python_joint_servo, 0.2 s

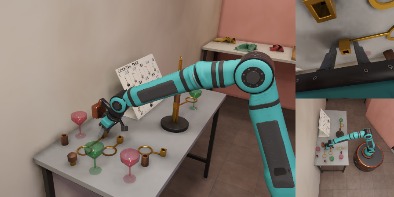R joints -26 19 100 -4 33 8, 824 362 24, 44 17 -88, -35 94 0, 43. Camera -118 902 707, 69 -59 -42, -64 -77 4
arm.servo_j([-0.454, 0.327, 1.744, -0.075, 0.580, 0.145])
arm.gripper.move(0.043)

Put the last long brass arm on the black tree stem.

arm.servo_j([-0.454, 0.327, 1.743, -0.076, 0.581, 0.146])
arm.gripper.move(0.040)
